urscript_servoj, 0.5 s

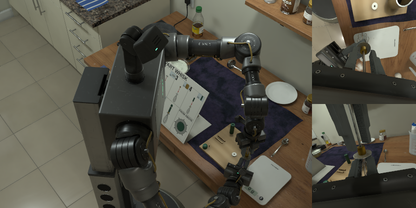R joints 22 24 -55 91 -16 13 -151, 493 36 159, 36 93 -2, 93 -36 -1, 13. L joints 97 3 -114 94 -65 5 116, 492 36 201, 0 -1 -100, 91 42 0, 29. Torso joints 821. Base. Camera 282 -963 1570, -11 66 -74, 99 13 -4
servoj([0.3886, 0.4135, -0.9592, 1.5860, -0.2709, 0.2256, -2.6295]) # right
rq_move(225) # right
servoj([1.6946, 0.0473, -1.9976, 1.6397, -1.1358, 0.0945, 2.0212]) # left
rq_move(189) # left
set_torso([0.821])
set_base([0.000, 0.000, 0.0000])

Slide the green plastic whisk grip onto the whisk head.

servoj([0.3888, 0.4124, -0.9595, 1.5862, -0.2708, 0.2242, -2.6297]) # right
rq_move(255) # right
servoj([1.7091, 0.1237, -1.9896, 1.7471, -1.1440, 0.0655, 2.0430]) # left
set_base([0.000, 0.000, 0.0004])
